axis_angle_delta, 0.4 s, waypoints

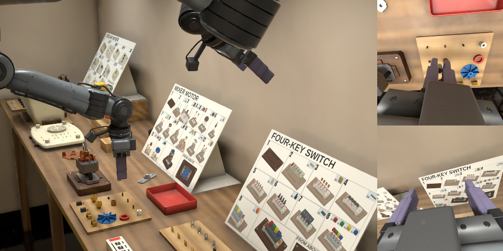R 471 -281 477, 74 -15 -65, -28 -95 -9, 94. L 374 151 102, 1 -1 -100, -48 -87 0, 12. Base. Camera -417 -1061 720, 63 72 -31, 75 -66 0

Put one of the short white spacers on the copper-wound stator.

right rotation: -0.68 -0.43 -0.59 0.1
left position: 0.2 7.4 3.9; rotation: 0.00 0.01 1.00 32.7; gripper: 0.0
base: 0.0 0.0 0.0
